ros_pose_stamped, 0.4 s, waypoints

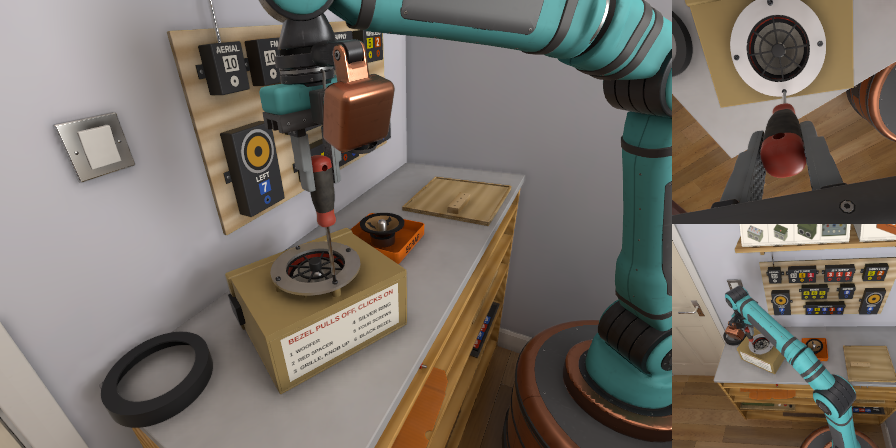R 606 432 1139, 0 0 -100, -49 -87 0, 30. Camera 377 824 1301, 43 -78 -46, -90 -43 -10
pose: {position: {x: 0.6064, y: 0.4320, z: 1.1394}, orientation: {x: 0.968, y: -0.252, z: -0.001, w: 0.000}}
gripper: {position: 0.0302}

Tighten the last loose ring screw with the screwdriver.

pose: {position: {x: 0.6058, y: 0.4312, z: 1.1368}, orientation: {x: 0.776, y: -0.631, z: -0.001, w: 0.000}}
gripper: {position: 0.0211}
